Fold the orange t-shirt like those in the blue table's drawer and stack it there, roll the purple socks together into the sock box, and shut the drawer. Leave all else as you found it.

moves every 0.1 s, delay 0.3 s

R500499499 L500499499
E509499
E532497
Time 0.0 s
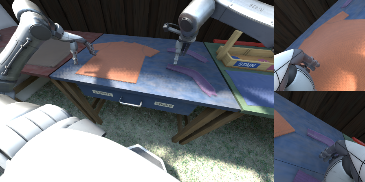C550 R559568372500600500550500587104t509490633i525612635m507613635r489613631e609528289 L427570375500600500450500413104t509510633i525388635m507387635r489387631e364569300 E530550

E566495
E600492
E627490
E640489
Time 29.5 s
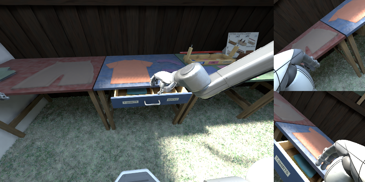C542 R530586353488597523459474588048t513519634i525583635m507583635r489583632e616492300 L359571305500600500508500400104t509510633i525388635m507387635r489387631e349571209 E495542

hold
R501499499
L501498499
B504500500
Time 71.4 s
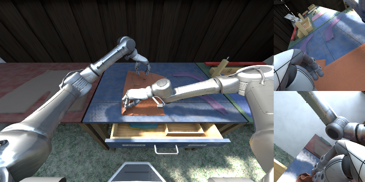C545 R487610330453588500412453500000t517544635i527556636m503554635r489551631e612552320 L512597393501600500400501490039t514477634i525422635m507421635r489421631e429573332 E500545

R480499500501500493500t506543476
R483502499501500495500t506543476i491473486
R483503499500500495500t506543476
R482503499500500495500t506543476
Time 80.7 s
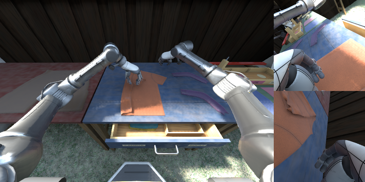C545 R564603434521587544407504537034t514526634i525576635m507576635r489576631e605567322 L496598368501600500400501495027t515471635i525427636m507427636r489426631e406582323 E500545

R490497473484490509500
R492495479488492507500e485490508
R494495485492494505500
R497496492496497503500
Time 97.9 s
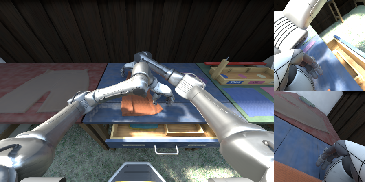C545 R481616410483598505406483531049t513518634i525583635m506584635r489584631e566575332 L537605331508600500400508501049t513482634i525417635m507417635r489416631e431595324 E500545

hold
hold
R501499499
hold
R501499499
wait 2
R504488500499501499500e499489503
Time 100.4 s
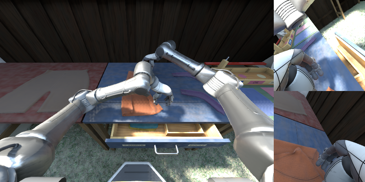C545 R524601415491599505422490561049t513518634i525583635m506584635r489584631e596567327 L538606332502600499400502495042t514478634i525420635m507420635r489420631e432594325 E500545

R535495502499508498500 L501501507498491509500t501485497i499507499m500503499
R535495502499509499500 L501501507498492509500t500499500i500501500m500501500
R536495502500509499500 L501500507499492509500t500495499i499504500m500502500
R535496501500508499500 L501501507499492509500t499507502i500497501m500499501
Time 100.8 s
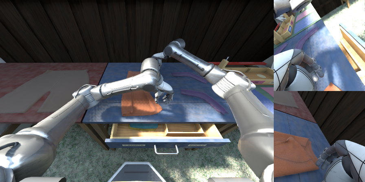C545 R537599416493600505428492569049t513518634i525583635m506584635r489584631e604566323 L538607335491599495402490484035t514475634i525424635m507423635r489424631e438588328 E500545

R535495501499508498500e513492493 L501501508498492509500
R533495502499508498500 L502501507498492509500
R520496501500505499500 L501501507498492509500e514483505
R507499499500502500500 L501501507498492509500e511475507
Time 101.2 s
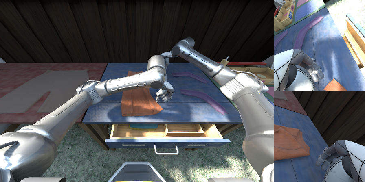C545 R552598417495600505437493577049t513518634i525583635m506584635r489584631e611565319 L538607339478597490407477473028t515470633i524427635m506425635r489424631e443583330 E500545

L501502508498492509500e512476506
L501501507499492508500e513478505
L500500504500495505500e508488502
R499498499 Le503495501
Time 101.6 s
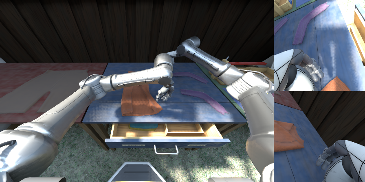C545 R561597418496600505443494582049t513518634i525583635m506584635r489584631e614563317 L538608342467593484414463464033t514474634i525425636m507424635r489424631e449576332 E500545

L499499499500500500500
L499499499
hold
hold
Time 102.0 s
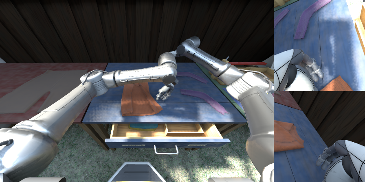C545 R561597418497600505443494582049t513518634i525583635m506584635r489584631e614563317 L539609344461590480421456458033t514474634i525425636m507424635r489424631e452570333 E500545

hold
R498499499
hold
R498498499
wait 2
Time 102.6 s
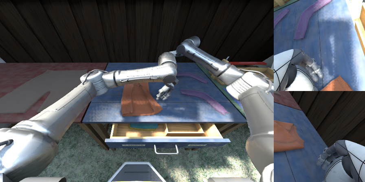C545 R561597418497600504443494582049t513518634i525583635m506584635r489584631e614563317 L539609344461590480420456458033t514474635i525425636m507424635r489424631e452570334 E500545

hold
L497505498500498501500t500499500i500501500m500501500r500501500
L495510498499496501500
L495513497499495502500
L495513497499496502500
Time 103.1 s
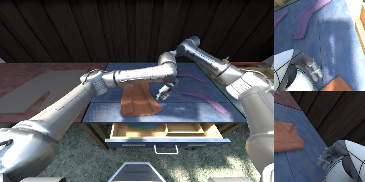C545 R561597418497600505443494582049t513518634i525583635m506584635r489584631e614563317 L539609344461590480420456458033t514474635i525425636m507424635r489424631e452570334 E500545

R499499498 L497512497
L497510498500499500500
L498509498
L497509498
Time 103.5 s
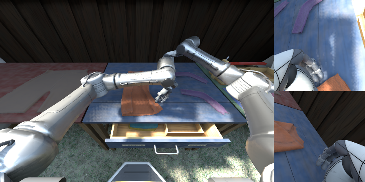C545 R561597418497600505443494582049t513518634i525583635m506584635r489584631e614563317 L537614343460588476424453454032t515473635i525425636m506425635r489425631e452573333 E500545

L496506498
L494502497
L494499495
L493499495
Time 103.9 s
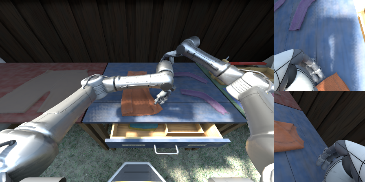C545 R561597418497600505443494582049t513518634i525583635m506584635r489584631e614563317 L536618342460588476425453454032t515473635i525425635m506425635r489425631e451575332 E500545

L493499495
L493499496
L494498496
L495497496
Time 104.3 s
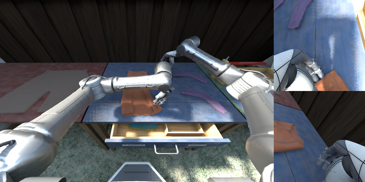C545 R561597418497600505443494582049t513518634i525583635m506584635r489584631e614563317 L534619341460588476425453454031t515473635i524426635m506425635r489425631e448576332 E500545

L496497496
L496496497
L496496497
L496496497
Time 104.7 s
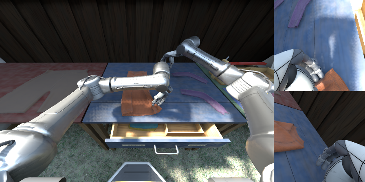C545 R561597418497600505443494582049t513518634i525583635m506584635r489584631e614563317 L532618340460588476425453454032t515473635i524426635m506425635r489425631e446577332 E500545

hold
hold
L499499499
hold
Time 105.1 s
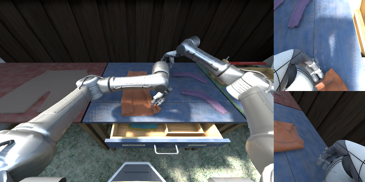C545 R561597418497600505443494582049t513518634i525583635m506584635r489584631e614563317 L531617339460588476425453454032t515473635i524426635m506425635r489425631e445576332 E500545

L498499499500500499500m500501500
L497499498503500495500
L496500497506500490500
L495500497508500487500
L495500497508500487500
L496500496508500487500
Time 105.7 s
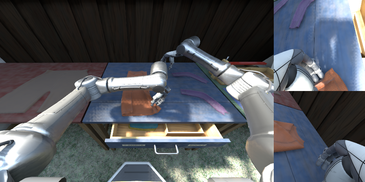C545 R561597418497600505443494582049t513518634i525583635m506584635r489584631e614563317 L530617339462590477423456453031t515473635i525426635m506426635r489425631e443577332 E500545

L496501497508500487500
L495501497508500486500
L495501496508500486500
L495501496508500487500
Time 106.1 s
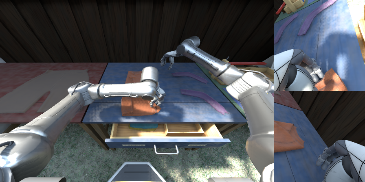C545 R561597418497600505443494582049t513518634i525583635m506584635r489584631e615563317 L530617338482598489417479449031t515473635i525426635m506426635r489425631e433584329 E500545

L496501497508500488500t500497500i500502500m500502500r500501500
L497501498505500492500t501494499m500501500r500505500
L499501499t501485496i500508498m500504499r500507500
Lt503474492i499515496m500508498r500506500
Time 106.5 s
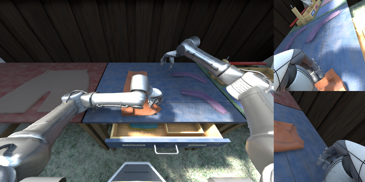C545 R561597418497600505443494582049t513518634i525583635m506584635r489584631e615563317 L529618338499600499415499448031t515473635i525426635m506426635r489425631e423593324 E500545

L501500500t504466485i498520493m500511496r500504500
Lt503471486i498517493m500510496r500503500
L500499499t501481490i498513495m500508497r500504500
L500499499t500484492i498514495
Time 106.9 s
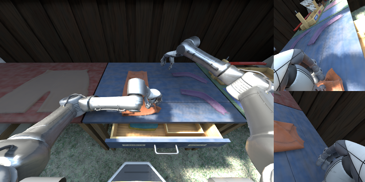C545 R561597418497600505443494582049t513518634i525583635m506584635r489584631e615563317 L529618338506600504415507448003t518454630i524437633m506432634r489432631e420597321 E500545

L501499500t500485492i498516494m500504500r500503500
Lt501484491i498519492m499504499r500503500
Lt497516508i502497502m500495504
L500499500t497513508i502500502m500498504r500505500
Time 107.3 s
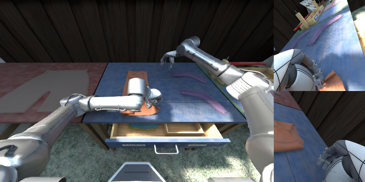C545 R561597418497600505443494582049t513518634i525583635m506584635r489584631e615563317 L530618338506600504415507448000t520444626i523437633m507441631r489435631e421597321 E500545

Li502501501r500505500
Lt500502502i501504500m500503501r500505500
Lt501496501i500506500m500505501r500505500
Lm500505500r500505500
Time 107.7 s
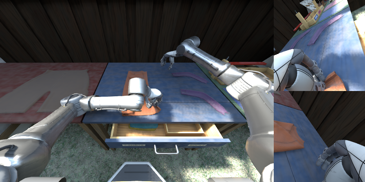C545 R561597418497600505443494582049t513518634i525583635m506584635r489584631e615563317 L530618339506600504415507448001t518455633i525436636m506439635r489440631e421597321 E500545

Lt501496500i500505500m500505500r500505500
Lt501496499i500506499m500506499
Lt501496499i500507499
Lt501495499m500502499
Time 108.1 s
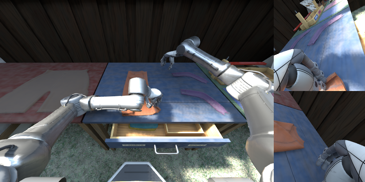C545 R561597418497600505443494582049t513518634i525583635m506584635r489584631e615563317 L530618339506600504415507448000t518454635i525441636m506444636r489446631e421597321 E500545

Lt502479492i497511495m500506496
Lt505463483i494519491m499510494
Lt506455475i493523487m499514492
Lt506458476i493524488
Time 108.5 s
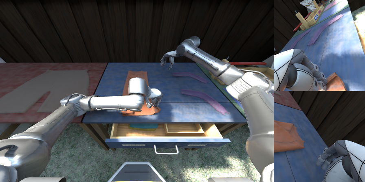C545 R561597418497600505443494582049t513518634i525583635m506584635r489584631e615563317 L530618339506600504415507448000t518455636i526444636m506447636r489449631e421597321 E500545

Lt505462477m500508495
Lt504465478m500502499
Lt504466479i492529486m500500501
Lt504466479
